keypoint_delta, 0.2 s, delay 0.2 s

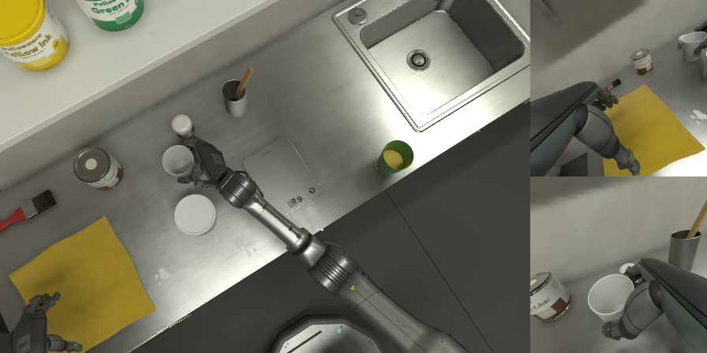R -246 1191 321, -74 67 -2, -3 0 100, 79, tips 18 7 148, 25 105 149, 5 104 149, -15 98 145, -33 100 130. L -488 1067 -114, 10 99 7, 51 1 -86, 114, tips 18 13 147, 25 -124 148, 5 -124 149, -15 -125 145, -33 -123 122. Camera 1267, 0 97 23, 100 0 0

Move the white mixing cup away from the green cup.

R519483501501500482500500518t500489500i500510500m500511500r500515500l500514497 L532495578558477521576482531
